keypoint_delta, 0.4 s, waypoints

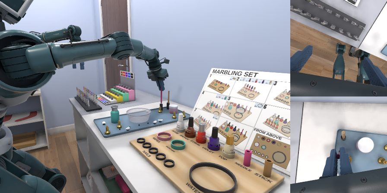R 93 196 1011, 28 90 32, 74 1 -67, 7. L -410 72 1093, 0 100 0, 67 0 -74, 110. Base. Camera 335, 0 23 97, 100 1 0

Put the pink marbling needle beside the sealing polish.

R514469455510500493498500501 L500500500 B500500500
